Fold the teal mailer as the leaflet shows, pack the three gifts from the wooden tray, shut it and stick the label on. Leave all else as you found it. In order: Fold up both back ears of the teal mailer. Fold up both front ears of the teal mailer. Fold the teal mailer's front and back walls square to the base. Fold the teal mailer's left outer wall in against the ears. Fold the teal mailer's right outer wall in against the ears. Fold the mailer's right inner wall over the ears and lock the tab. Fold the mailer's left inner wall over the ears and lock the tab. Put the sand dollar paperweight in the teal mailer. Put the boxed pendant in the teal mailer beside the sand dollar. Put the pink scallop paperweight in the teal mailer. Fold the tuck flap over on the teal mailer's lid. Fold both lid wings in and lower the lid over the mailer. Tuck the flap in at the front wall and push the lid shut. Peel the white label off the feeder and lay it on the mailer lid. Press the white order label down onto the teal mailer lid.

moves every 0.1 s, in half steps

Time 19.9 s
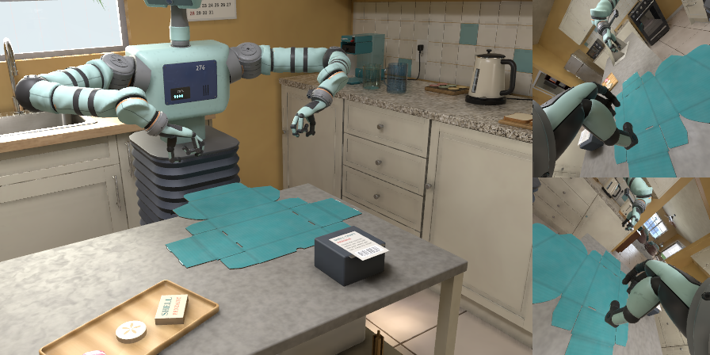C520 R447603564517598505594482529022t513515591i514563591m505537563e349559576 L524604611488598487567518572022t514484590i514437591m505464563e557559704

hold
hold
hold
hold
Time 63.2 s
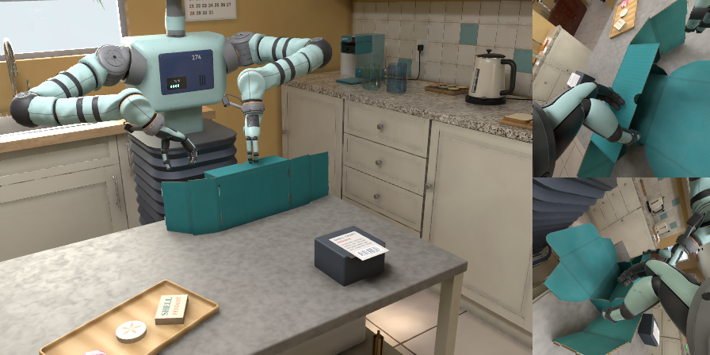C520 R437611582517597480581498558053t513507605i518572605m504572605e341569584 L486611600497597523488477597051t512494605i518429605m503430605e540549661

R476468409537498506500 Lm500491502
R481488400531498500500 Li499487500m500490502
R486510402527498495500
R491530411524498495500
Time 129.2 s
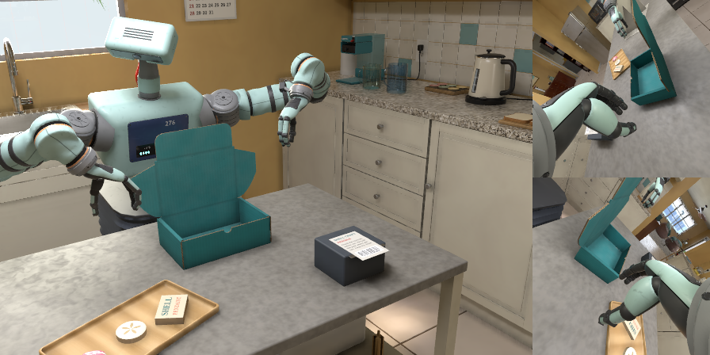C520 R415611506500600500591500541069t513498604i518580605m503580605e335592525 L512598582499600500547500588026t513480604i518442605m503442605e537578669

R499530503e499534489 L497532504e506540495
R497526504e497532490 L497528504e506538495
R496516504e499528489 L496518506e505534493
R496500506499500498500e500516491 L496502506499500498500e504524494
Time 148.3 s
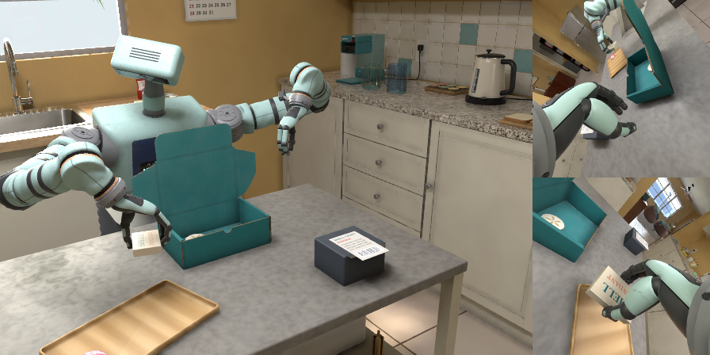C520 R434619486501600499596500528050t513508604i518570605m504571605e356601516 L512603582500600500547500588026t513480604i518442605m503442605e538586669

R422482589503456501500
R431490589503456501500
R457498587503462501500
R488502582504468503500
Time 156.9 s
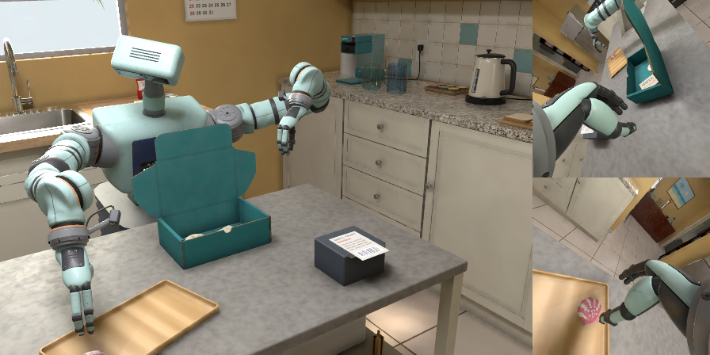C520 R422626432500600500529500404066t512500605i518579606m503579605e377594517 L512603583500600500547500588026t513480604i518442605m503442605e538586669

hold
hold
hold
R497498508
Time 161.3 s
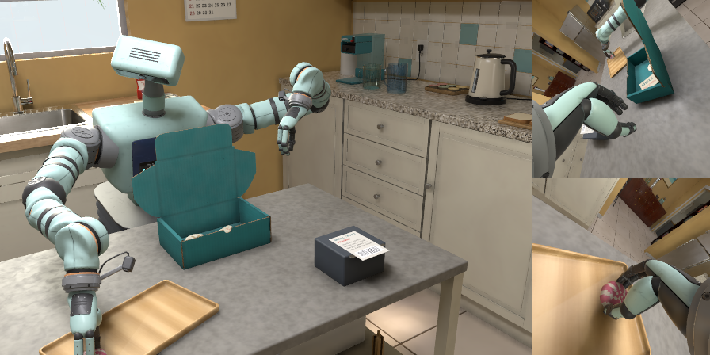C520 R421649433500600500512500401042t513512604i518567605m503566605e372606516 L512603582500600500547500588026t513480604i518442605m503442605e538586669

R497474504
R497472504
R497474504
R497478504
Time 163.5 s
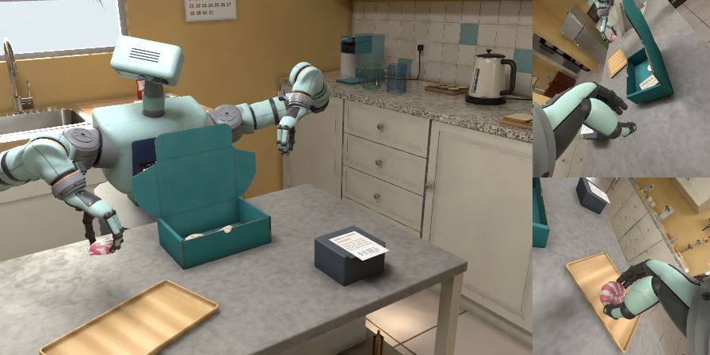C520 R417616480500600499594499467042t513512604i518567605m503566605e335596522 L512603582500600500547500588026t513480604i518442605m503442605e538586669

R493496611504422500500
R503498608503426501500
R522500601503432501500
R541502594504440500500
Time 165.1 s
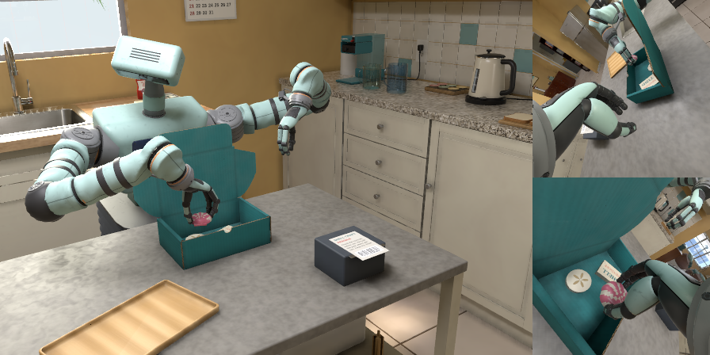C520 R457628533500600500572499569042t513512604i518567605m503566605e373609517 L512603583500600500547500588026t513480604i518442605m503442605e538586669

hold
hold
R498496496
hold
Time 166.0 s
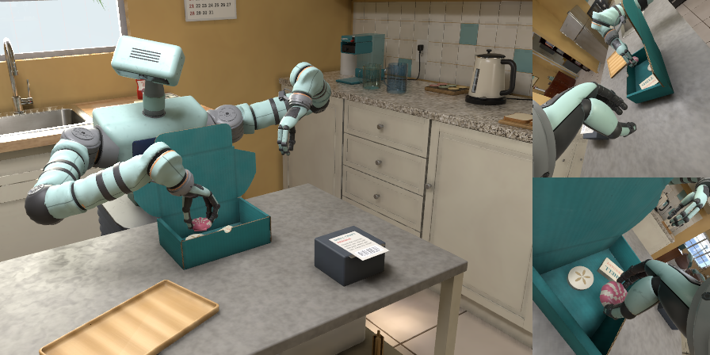C520 R456633532501600501572499569042t513512604i518567605m503566605e372612517 L512603583500600500547500588026t513480604i518442605m503442605e538586669

R496554500
R496550502
R498544501
R498534501
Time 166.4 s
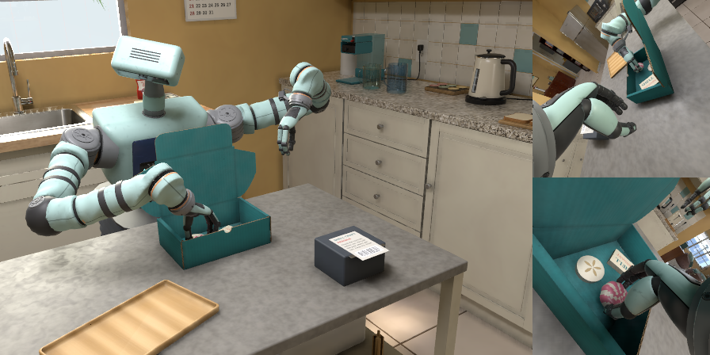C520 R456645532500600501572499569042t513512604i518567605m503566605e371619518 L512603582500600500547500588026t513480604i518442605m503442605e538586669

R498526501
R496520502
R496512502
R498504501
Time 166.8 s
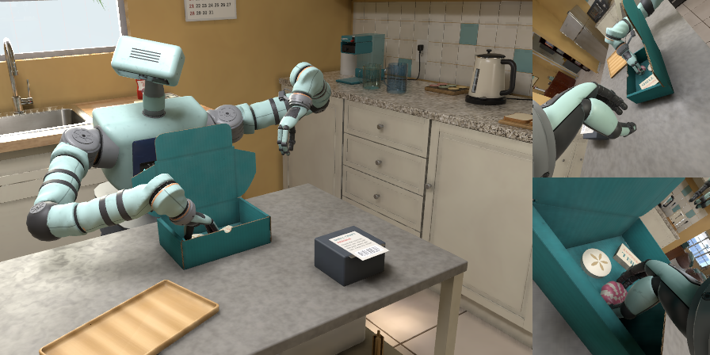C520 R456650532501600500572499569042t513512604i518567605m503566605e370623519 L512603582500600500547500588026t513480604i518442605m503442605e538586669

Rt500510499i500494499m500496499
Rt500503500i500498500m500499500
Rt500499500i500501500m500501500
Rt500499500i500501500
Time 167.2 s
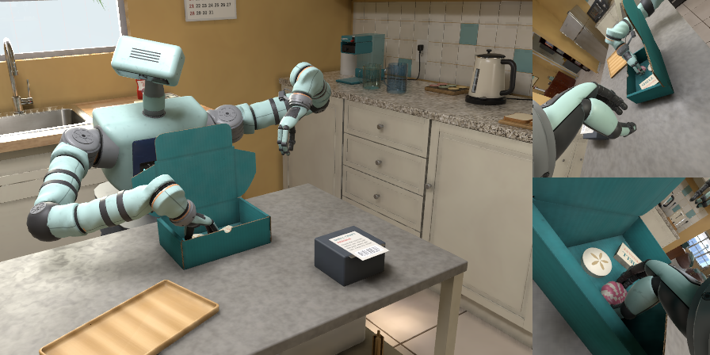C520 R456650532501600500572499569044t513511605i518568605m503567605e370623519 L512603582500600500547500588026t513480604i518442605m503442605e538586669

Rt500499500i500502500m500502500
Rt500498500i500503500m500503500
Rt500494500i500506500m500506500
Rt500491500i500508500m500509500
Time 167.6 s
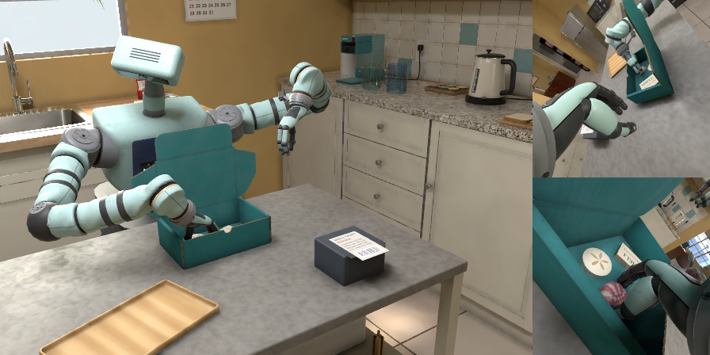C520 R456650532501600500572499569050t513508605i518571605m503570605e370623519 L512603582500600500547500588026t513480604i518442605m503442605e538586669

Rt500493500
hold
hold
hold
L498496501
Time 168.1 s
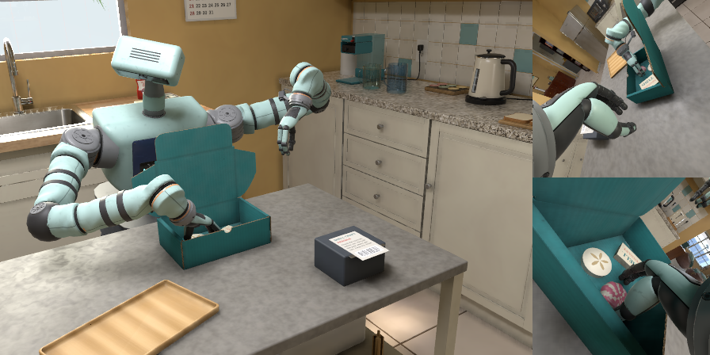C520 R456650532501600500572499569064t513501605i518577605m503577605e370623519 L512603582500600500547500588026t513480604i518442605m503442605e538586669

R496486502e502486504 L497486504e500498496
R497468504e500462509 L496468504497500499500e499482498
R497452504497500499500e500444513 L494452505e497466499
R496444504e501440515 L495446507e496462493
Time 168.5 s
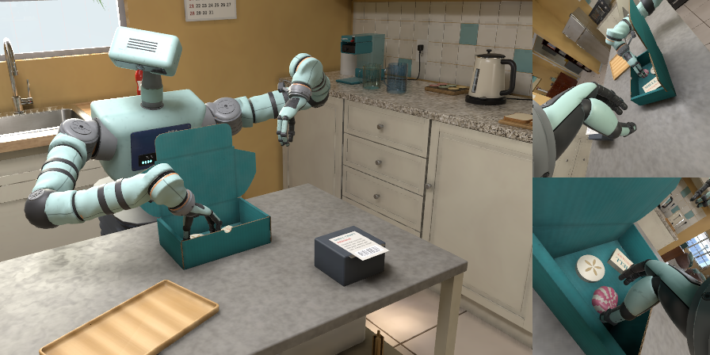C520 R456642532501600499572500569064t513501605i518577605m503578605e370615520 L512595583500600498547501588026t513480604i518442605m503442605e537581669

R496446502e504442516 L497448504e495462491
R497454499e504446516 L499452498e496462493
R500460500e504452516 L499458498e496464496
R498462501e504458516 L497462499e496466496
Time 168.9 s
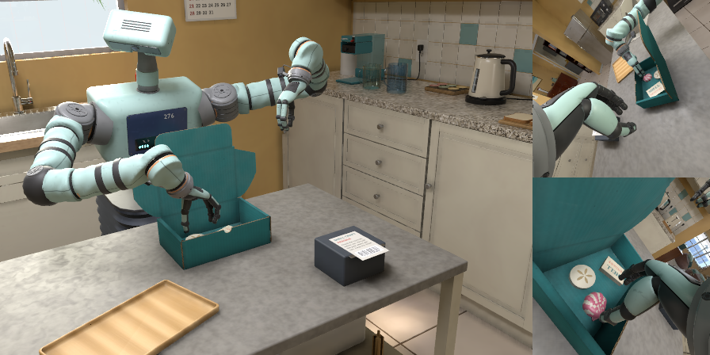C520 R456632532501600500572500569064t513501605i518577605m503578605e370602524 L512585583500600499547501588026t513480604i518442605m503442605e536572669

R498460501e504458516 L498460501e496464496
R498460501e506458517 L498460501e496464496
R498462501e506458517 L498460501e496464496
R498466501500500500500e506460517 L497466499e496466496
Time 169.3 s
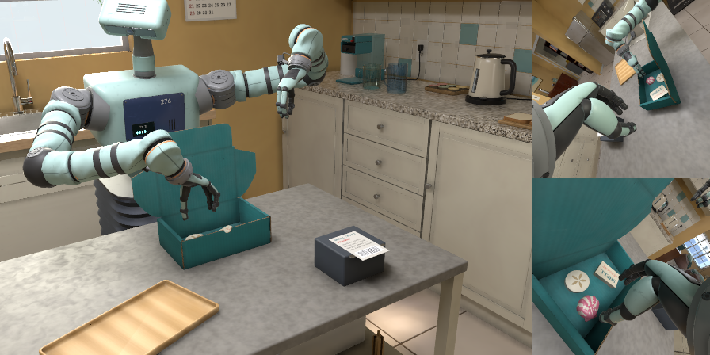C520 R456624532501600500572500569064t513501605i518577605m503578605e370593527 L512577583500600499547501588026t513480604i518442605m503442605e535563669

R498476501e507468519 L499476498e496468497
R497490499500500500500e506484512 L499488498501500502500e498482496
Re504498504 L499498498
hold
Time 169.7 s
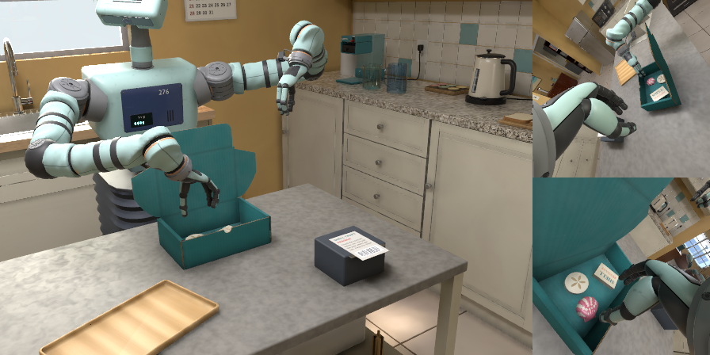C520 R456623532500600500572500569064t513501605i518577605m503578605e371589530 L512576583499600500547501588026t513480604i518442605m503442605e534559669

R500494500500500500500
hold
R496494502t500501500i500498500m500498500 L496492504500498500500
R483492493500506500500t500507500i500493500m500493500 L487490505501488506500
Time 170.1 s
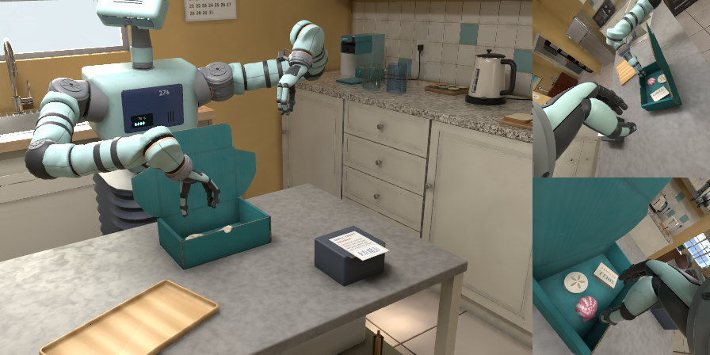C520 R456622532500600500573500569062t513502605i518576605m503577605e371589530 L512575582498600500545501589026t513480604i518442605m503442605e534559669

R467488483500512500500t500512500i500488500m500488500 L475490504499474516500
R449478470500518500500t500511500i500488500m500488500 L465488502499462525500
R434466459500524500500t500511500i500488500m500488500 L458484501498454532500
R424450456503532501500t500509500i500495500m500495500 L453484504498448537500
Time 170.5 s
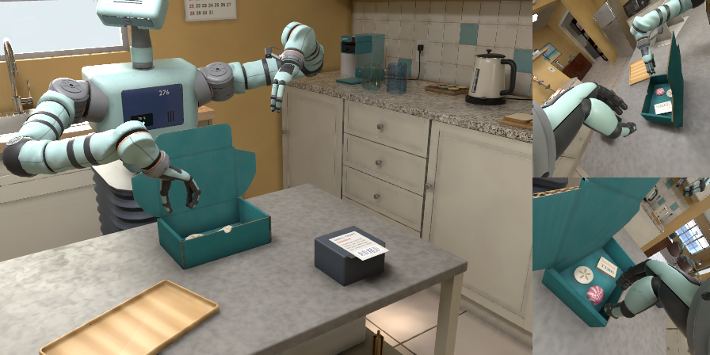C520 R444617524500600500583500556034t513515605i518562605m503562605e360586528 L504573582478598496515508599026t513480604i518442605m503442605e533557674

R417438457507538501500t500503500i500495500m500495500 L451484505499444538500
R417436464514546502500t500503500 L451484505499444538500
R417438473520554503500m500499500 L451484505499446538500
R420440484525562505500t500501500m500499500 L446488500498450537500
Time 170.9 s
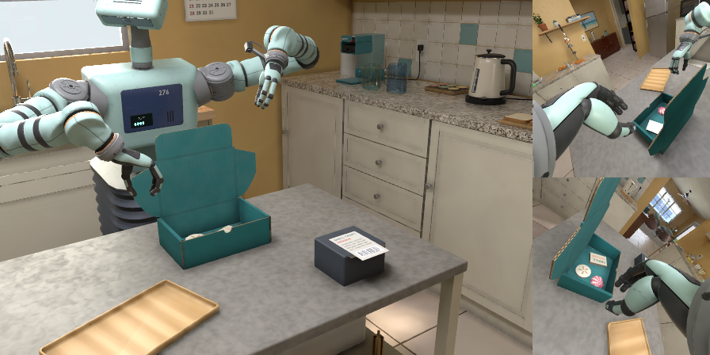C520 R426604517501599512598497521028t513519605i518558605m503559605e339577529 L492570583456588481471506595026t513480604i518442605m503442605e531551681

R423444499530566503500t500502500 L441494494498454532500
R437456516531568500500 L436500483499464525500
R452468533532570497500 L428506474500476518500
R469482549530568494500 L423514463501486511500
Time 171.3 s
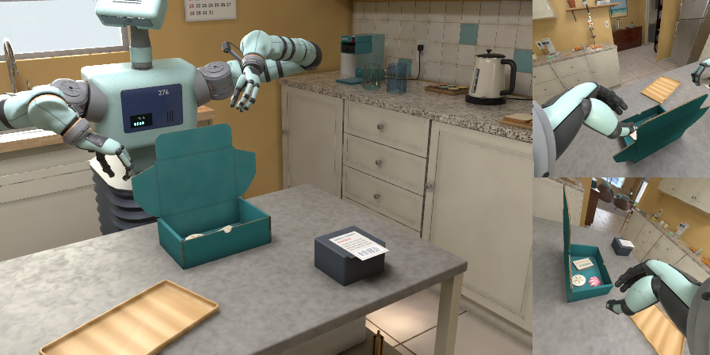C520 R414595522514594531594497467026t513520605i518558605m503559605e319566537 L477571577448580470449499586026t513480604i518442605m503442605e532552672

R482494563527564491500 L422518457
R493502566521556489500 L430518459
R500506563517548489500 L441514467
R504504543512530494500 L464506482
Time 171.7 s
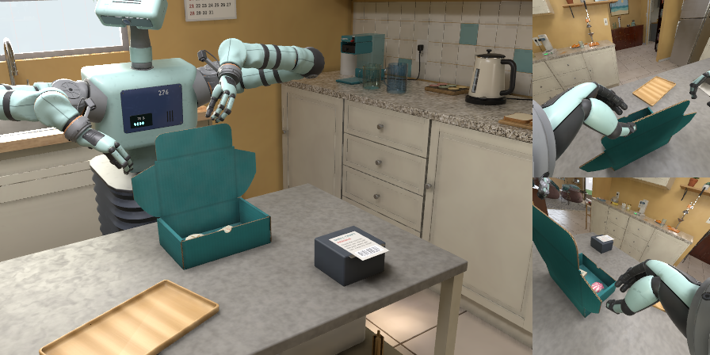C520 R413596535534587535574498433026t513520605i518558605m503559605e308557547 L463575569448579469448499585026t513480604i518442605m503442605e532554649

R502498517505510497500 L489500496
hold
hold
L499496503
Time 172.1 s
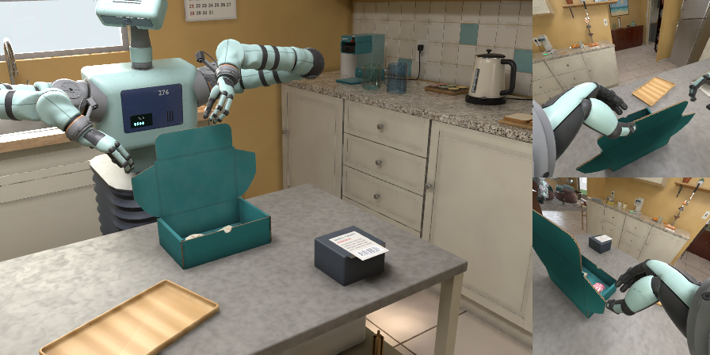C520 R414596536535587535573498431026t513520605i518558605m503559605e308556547 L462575568448579469448499585026t513480604i518442605m503442605e532554647

R499498503
R503504505500498500500 L496502500
R510518511498494501500 L487514497
R513530513495492503500 L480524492501498502500
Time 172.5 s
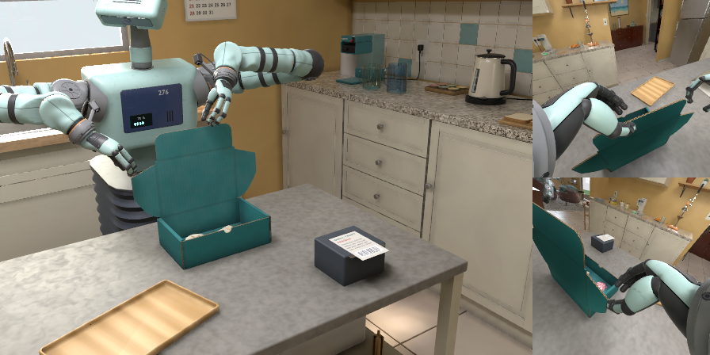C520 R415599538534587536575498433026t513520605i518558605m503559605e309558546 L460578568447579469447498585026t513480604i518442605m503442605e531555645

R516534514495492503500 L477528489
R514532515 L478528491
R510524515499498498500 L484522495
R506516512499498498500 L487512497500502500500
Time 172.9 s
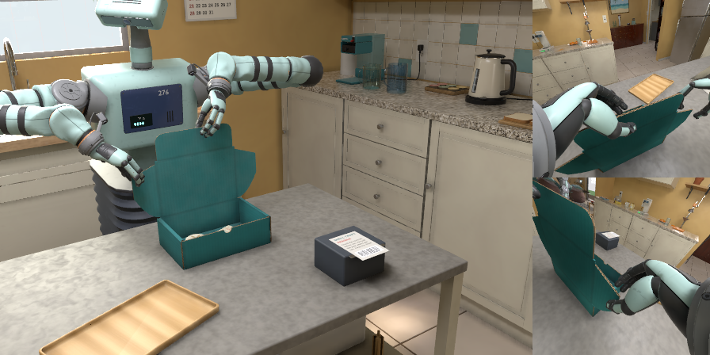C520 R418606540532588535577497436026t513520605i518558605m503559605e311564543 L456584565447579469447498585026t513480604i518442605m503442605e530559638

R504506507 L494504501
L499500503
hold
Rt500505500i500495500m500496500 Lt500496500i500505500m500505500
Rt500506500m500495500 Lt500495500
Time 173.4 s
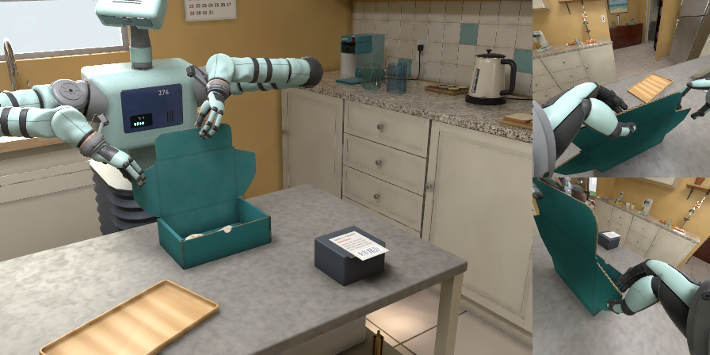C520 R418607540532588535577497436024t513521605i518557606m503558605e312565542 L456584565447579470448498585025t513480604i518442605m503443605e530560637

Ri500494500m500495500 Li500506500m500506500
Rt500505500i500494500m500495500 Lt500496500i500506500m500506500
Rt500505500i500494500m500495500 Lt499496500i500506500m500506500
Rt500505500i500494500m500495500 Li500506500m500506500
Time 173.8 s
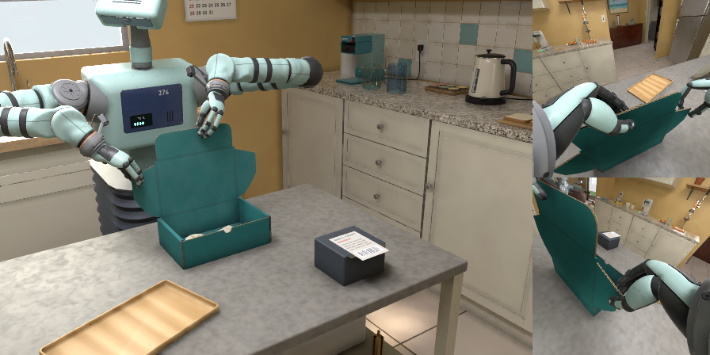C520 R418607540532588535577497436010t513528605i518550606m503551605e312565543 L456584565447579470448498585012t513474604i518450606m503450606e530560637

Rt500505500i500494500m500495500 Lt500496500i500506500m500506500
Rt500506500i500494500m500495500 Lt500496500i500506500m500506500
Rt500503500i500496500m500495500 Lt500496500i500505499
Rt500503499i499496499m500498500 Lt500496500m500503499
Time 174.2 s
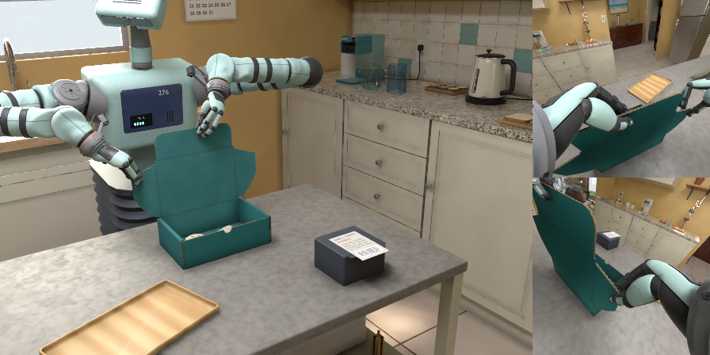C520 R418607540532588535577497436002t513531606i518546607m503545606e312565543 L456584565447579470448498585001t513470605i518456606m503456606e530560637

Rt500509497i499492497m500499499 Lt500498499i500503499
Rt501516494i499489495m500498498 Lt501491497i500506498m500504498
Rt501519492i499487494m500497497 Lt502486494i499510496m501506497
Lt502484494i499511496
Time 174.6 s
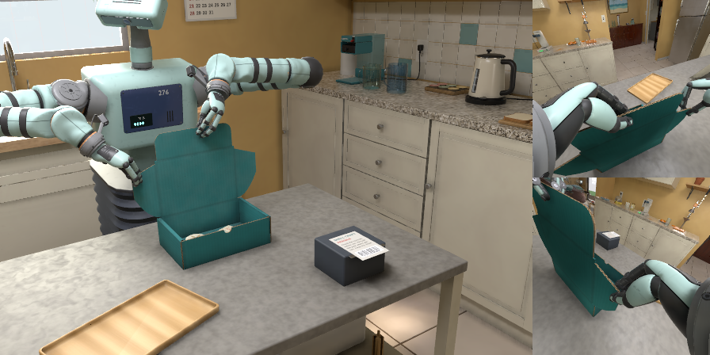C520 R418607540532588535577497436000t514533605i519545606m503543604e312565543 L456584565447579470448498585000t513469604i518458605m503457606e530560637

Rt501517493i497486494m500497499 Lt502484494m501506497
Lm500506497
hold
hold
hold
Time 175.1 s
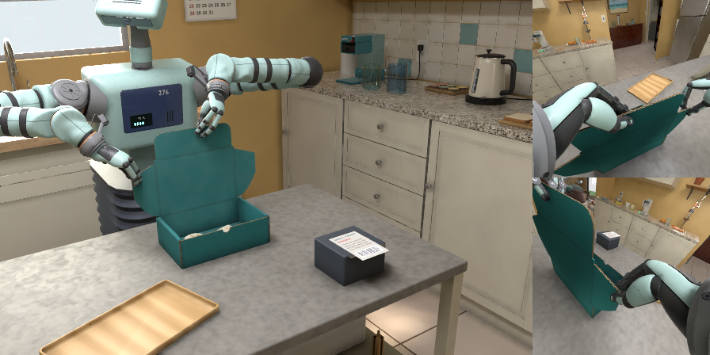C520 R418607540532588535577497436000t513533604i518545606m503543604e312565543 L456584565447579470448498585000t513470604i520460605m504458605e530560637

hold
R502498504 L501496502
L503496501
hold
hold
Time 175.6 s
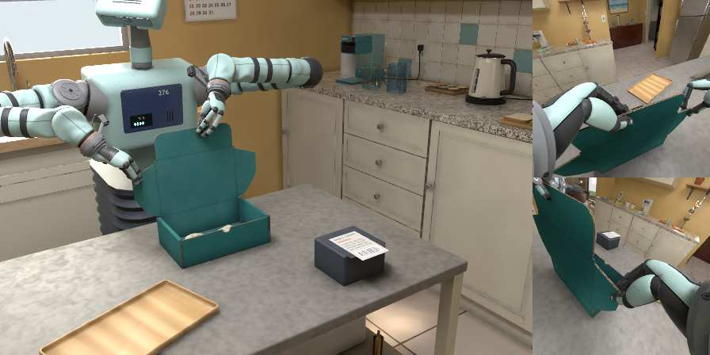C520 R418607540532588535577497436000t513533604i518545606m503543604e312565542 L456584565447579470448497585000t513470604i520460605m504458605e530560638

L503498501513498507500
L503498496526498516500
L506500490536500522500
L509500487542500526500
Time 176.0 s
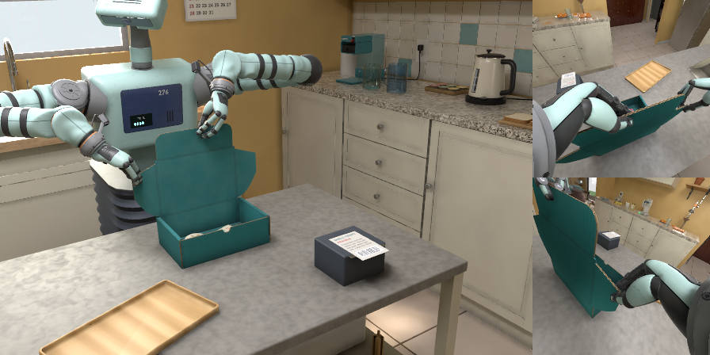C520 R418607540532588535577497436000t513533604i518545606m503543604e312565542 L457585563437576486449472581000t513470604i520461605m504458605e529558637

L512504483546500528500
L514506479547500530500t503482493
L516512478548500532500
L517518476548500532500
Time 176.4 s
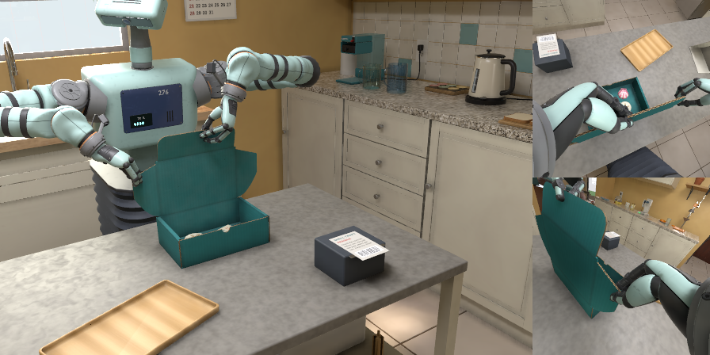C520 R418607540532588535577497436000t513533604i517545606m503542604e312565542 L460586559421560511460435564000t512472605i519462604m504456606e527558632

L517528476548500529500t504481493i497505497e480528456
L516538478548500529500e477536455
Rt500516494i499485494 L514548484545500527500
L510552488539500523500i500504499m500504498
